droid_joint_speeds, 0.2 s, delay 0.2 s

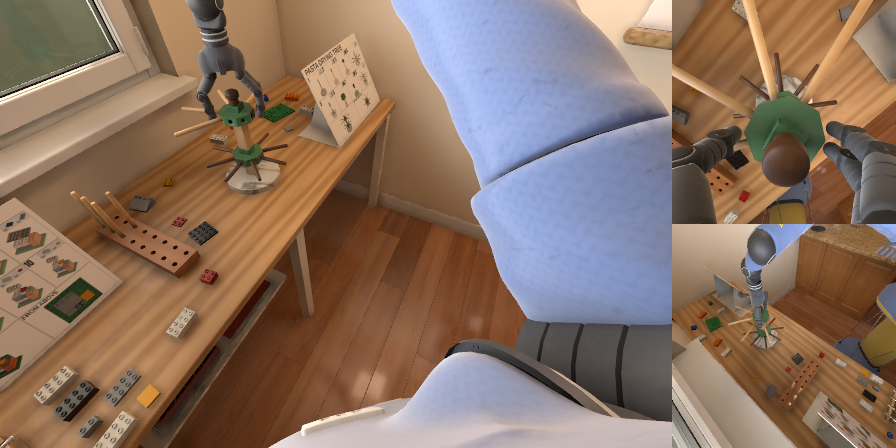R joints 116 9 -131 65 -67 38 -116, 974 -92 250, 0 0 -100, -18 -98 0, 110, tips 0 -67 177, 15 65 178, -15 65 178. Torso joints 586. Base. Camera 129 -35 688, 59 -26 -76, -40 -91 0

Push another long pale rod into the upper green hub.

[0.09, -0.02, -0.01, -0.03, -0.07, 0.09, -0.05, 0.29, 0.000, 0.000, 0.000, 0.000, 0.000, 0.000, 0.000, 0.000, 0.000, 0.000, 0.000, 0.000, 0.00]
